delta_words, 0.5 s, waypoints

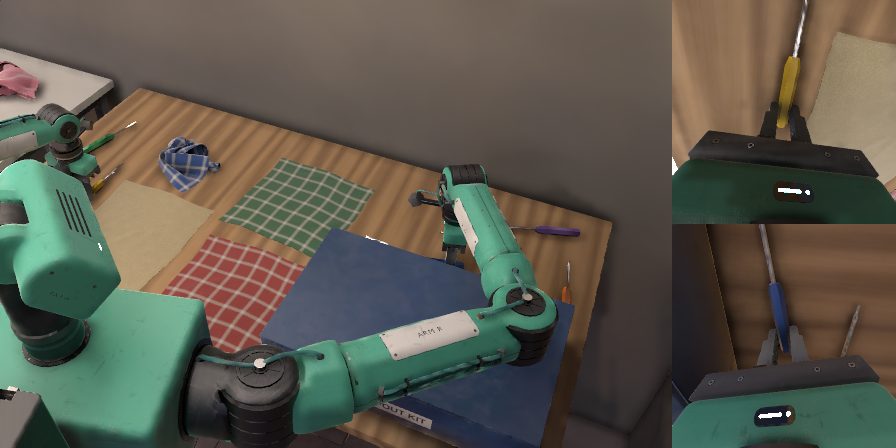R 251 1023 953, -1 100 -8, 18 8 98, 18. L -597 1024 1164, 1 100 0, 92 -1 -40, 18. Base. Camera 1041, 0 69 72, 100 -1 0

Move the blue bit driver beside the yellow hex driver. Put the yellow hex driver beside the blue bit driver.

R right 1 up 61 away 5 close 9 L right 3 up 56 near 10 cw 6 close 9
